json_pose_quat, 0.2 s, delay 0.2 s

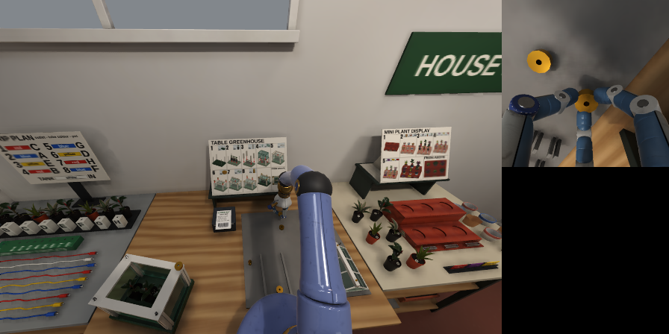R 617 -82 49, 1 0 -100, 100 1 1, 20, tips 0 -17 146, 16 10 146, -16 7 146. Base. Camera 28 142 804, 81 -8 -58, -9 -100 0
{"arm": {"position": [0.617, -0.082, 0.049], "rotation": [0.005, 0.703, 0.711, 0.003], "gripper": 0.020, "thumb": [0.000, -0.017, 0.146], "index": [0.016, 0.010, 0.146], "middle": [-0.016, 0.007, 0.146]}, "base": [0.000, 0.000, 0.000]}

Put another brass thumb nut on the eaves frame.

{"arm": {"position": [0.553, -0.007, 0.080], "rotation": [0.003, 0.467, 0.884, -0.001], "gripper": 0.005, "thumb": [0.000, -0.007, 0.141], "index": [0.001, 0.001, 0.138], "middle": [0.000, 0.001, 0.138]}}
